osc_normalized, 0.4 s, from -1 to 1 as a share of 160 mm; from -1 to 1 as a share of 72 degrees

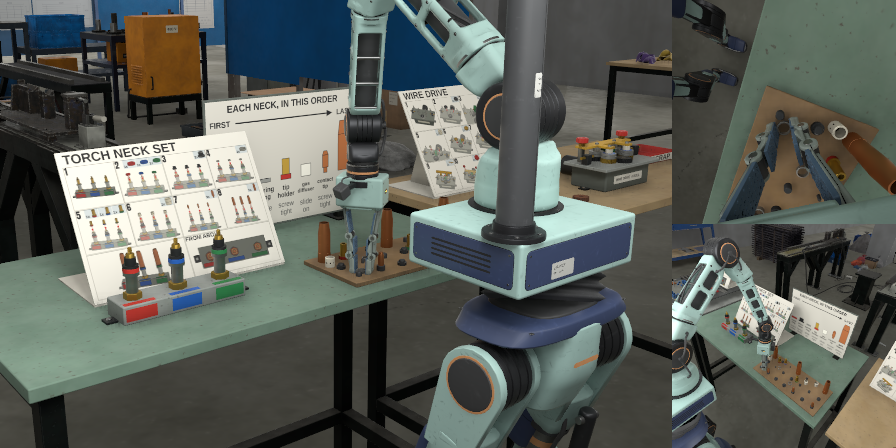R 433 -24 31, 0 0 -100, 81 58 0, 19. Base. Camera -822 1045 586, 75 -60 -28, -62 -78 0

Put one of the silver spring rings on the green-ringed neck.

[0.006, 0.020, 0.126, 0.000, 0.000, 0.004, 1.00, 0.000, 0.000, 0.000]
